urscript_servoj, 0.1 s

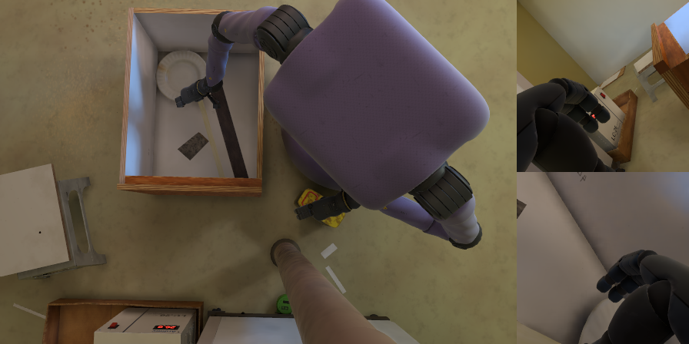R joints 30 43 -62 55 -36 -33 125, 422 -500 170, -3 -16 -99, 88 -47 6, 63, tips 17 1 106, 26 80 107, 7 80 107. L joints 13 42 -58 136 -44 -54 63, 415 106 474, 39 -16 -91, -85 32 -42, 55, tips 17 -5 106, 26 -75 106, 7 -75 106. Torso joints 10. Camera 527 0 1787, -6 -7 -100, -72 69 0
servoj([0.5162, 0.7557, -1.0783, 0.9592, -0.6317, -0.5835, 2.1867]) # right
rq_move(61) # right
set_thumb([0.017, 0.001, 0.106]) # right
set_index([0.026, 0.080, 0.107]) # right
set_middle([0.007, 0.080, 0.107]) # right
servoj([0.2311, 0.7322, -1.0110, 2.3766, -0.7739, -0.9379, 1.1079]) # left
rq_move(85) # left
set_thumb([0.017, -0.005, 0.106]) # left
set_index([0.026, -0.075, 0.106]) # left
set_middle([0.007, -0.075, 0.106]) # left
set_torso([0.010])

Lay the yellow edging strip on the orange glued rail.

servoj([0.5163, 0.7499, -1.0796, 0.9520, -0.6443, -0.5788, 2.1911]) # right
set_index([0.026, 0.079, 0.106]) # right
set_middle([0.007, 0.079, 0.106]) # right
